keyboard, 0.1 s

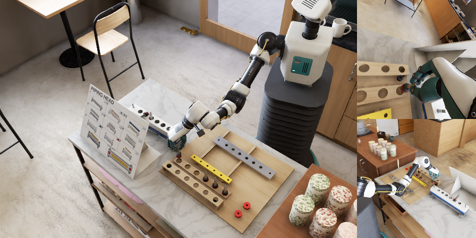R -75 1245 997, 0 100 0, -97 0 -25, 4, tips 15 36 124, 24 55 125, 6 56 125, -10 42 56, -22 42 51. Base. Camera 2160, -4 73 69, 100 6 0

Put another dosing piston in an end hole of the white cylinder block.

> r1 x4 index 0 -1 0
